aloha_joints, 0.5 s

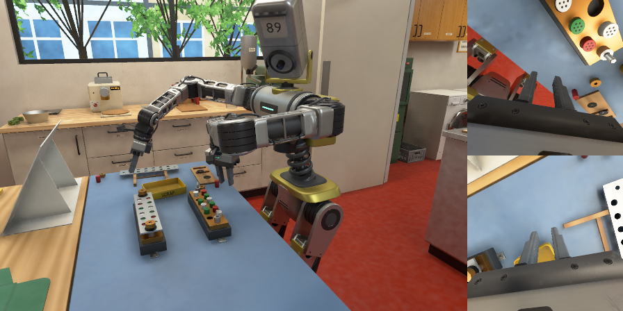R joints 104 49 -118 95 -102 61 63, 547 -281 99, 36 -8 -93, -22 -97 0, 24. L joints 89 12 -99 116 -86 74 -44, 254 -38 86, -18 -10 -98, 54 -84 -1, 30. Torso joints 435. Base. Camera 629 908 513, -37 -87 -31, -92 40 -1
[1.552, 0.205, -1.725, 2.030, -1.507, 1.294, -0.774, 0.27, 1.807, 0.855, -2.054, 1.652, -1.787, 1.062, 1.105, 0.22, 0.435, 0.000, 0.000, 0.000]

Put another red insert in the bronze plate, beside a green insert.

[1.522, -0.075, -1.701, 1.746, -1.492, 1.308, -0.776, 0.27, 1.702, 0.856, -2.024, 1.300, -1.839, 0.879, 0.933, 0.22, 0.435, 0.000, 0.000, 0.000]
